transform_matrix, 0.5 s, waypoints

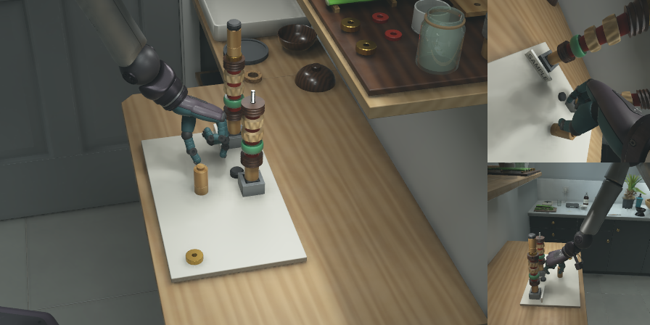R 559 172 70, 19 -33 -93, 86 51 0, 24, tips 15 19 124, 15 74 125, 6 43 74, -10 40 66, -21 39 59. Base. Camera 815 -1091 1061, -12 78 -62, 99 15 1
matrix: -0.468 0.863 0.189 0.559 0.798 0.505 -0.327 0.172 -0.378 -0.002 -0.926 0.070; gripper: 0.024; thumb: 0.015 0.019 0.124; index: 0.015 0.074 0.125; middle: 0.006 0.043 0.074; ring: -0.010 0.040 0.066; little: -0.021 0.039 0.059
base: 0.000 0.000 0.000

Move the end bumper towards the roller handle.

matrix: -0.545 0.799 0.253 0.602 0.723 0.601 -0.342 0.197 -0.425 -0.003 -0.905 0.058; index: 0.015 0.074 0.126; middle: 0.006 0.043 0.075
